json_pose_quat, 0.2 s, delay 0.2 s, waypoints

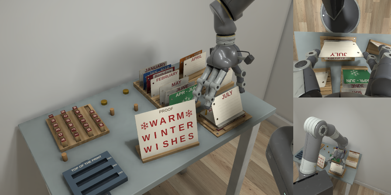R 223 -329 116, -9 23 -97, 81 58 6, 133, tips 0 -80 176, 30 111 167, 0 76 178, -30 112 167. Base. Camera 445 464 692, 5 -80 -60, -100 -4 -2
{"arm": {"position": [0.223, -0.329, 0.116], "rotation": [0.095, -0.451, -0.884, -0.082], "gripper": 0.133, "thumb": [0.000, -0.080, 0.176], "index": [0.030, 0.111, 0.167], "middle": [0.000, 0.076, 0.178], "ring": [-0.030, 0.112, 0.167]}, "base": [0.000, 0.000, 0.000]}

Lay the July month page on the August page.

{"arm": {"position": [0.244, -0.358, 0.086], "rotation": [0.093, -0.451, -0.884, -0.082], "gripper": 0.118, "thumb": [0.000, -0.077, 0.177], "middle": [0.000, 0.072, 0.179], "ring": [-0.030, 0.111, 0.167]}, "base": [0.000, 0.000, -0.001]}
